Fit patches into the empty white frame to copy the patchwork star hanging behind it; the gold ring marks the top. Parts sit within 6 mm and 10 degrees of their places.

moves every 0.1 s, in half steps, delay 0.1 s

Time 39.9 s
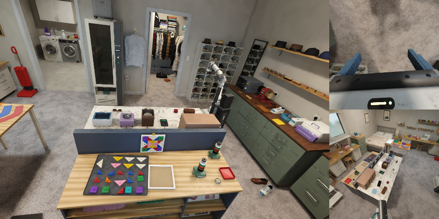C532 R708700888495599514406500465110e741679800

B545504577
R498500501 B548504583
B550505591
B554507594
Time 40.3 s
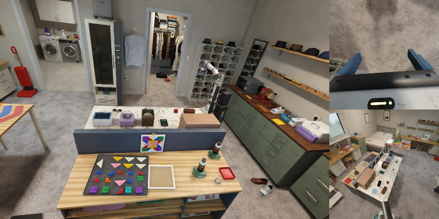C532 R682700896493599512413500450110e730679814

R496502499 B555508598
B558509603
B560512604
B561512603
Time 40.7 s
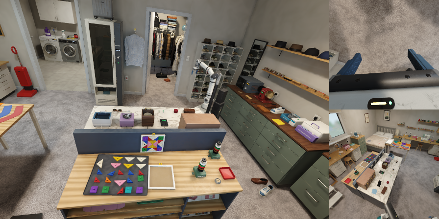C532 R648700897490599510428500431110e713679829

B559512603
B562517596
B562517594
B559514591
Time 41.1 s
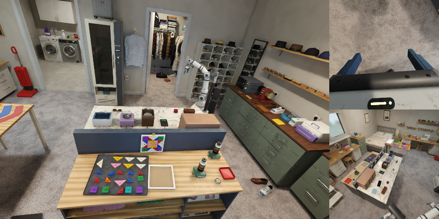C532 R608700888487599507449500414110e690679840

B560518582
B557518578
R501500502 B552516576
B551520568
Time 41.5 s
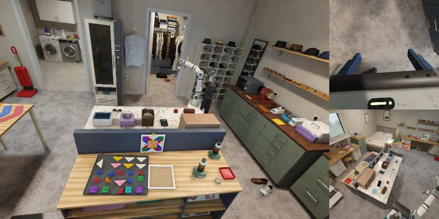C532 R574701871487599504472500404110e666679846

B546521566
B541520564
B538523554
B533524549
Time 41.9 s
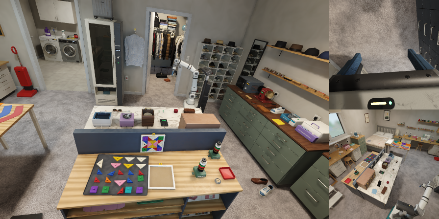C532 R553699855485599501491500400110e646679847

B527524544
B523526534
R497502497 B517526526
B511526517
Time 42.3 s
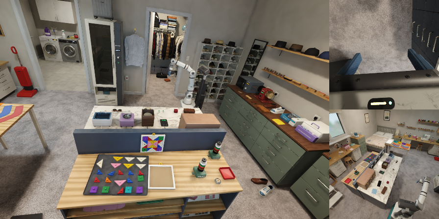C532 R538700840486599499504500400110e632679845

B505527506
R500500500
hold
hold
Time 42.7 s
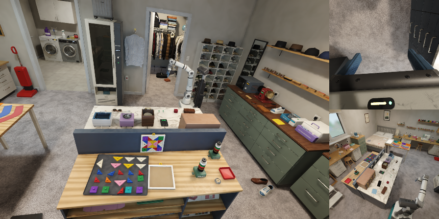C532 R533700835486599499509500400110e627679844

hold
hold
hold
hold
